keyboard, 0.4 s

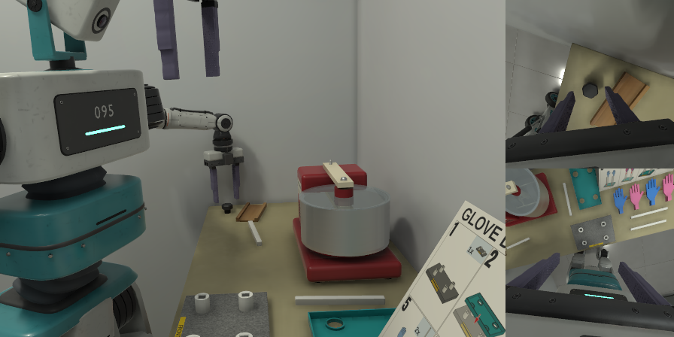R -99 -4 765, 0 100 0, -38 0 -92, 128. L -113 424 1483, 0 100 0, 89 0 46, 66. Base. Camera 1281, -1 22 98, 100 5 0

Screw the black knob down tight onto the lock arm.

L> f25 w1
